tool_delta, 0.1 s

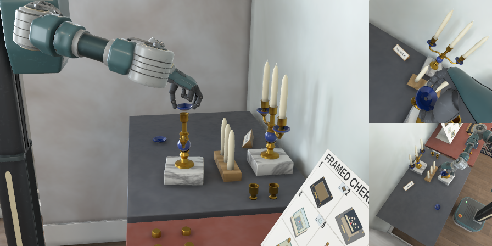R -1 438 1382, 0 99 13, 100 -1 7, 50, tips 15 13 124, 24 78 125, 6 77 126, -10 42 56, -22 42 51. Base. Camera 671, 0 34 94, 100 1 0

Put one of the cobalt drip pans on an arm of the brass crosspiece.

R511500518500499500485t500513499i500495500m500494499r500500500l500500500 B500500500
